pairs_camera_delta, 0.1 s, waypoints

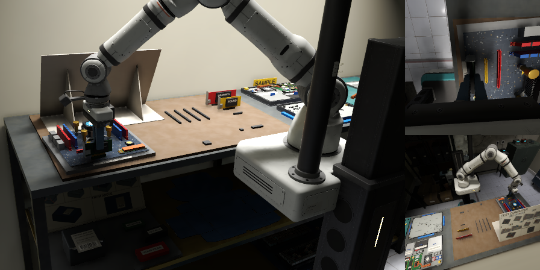R -299 27 1177, -7 92 39, -55 -36 75, 7. Base. Camera 1430, 6 -92 -39

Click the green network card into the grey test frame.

position x=-1 y=+21 z=+9 rotation rx=-0.4 ry=+0.8 rz=-0.5 grip=-7 | base forward=+0 left=+0 turn_left=+0.0
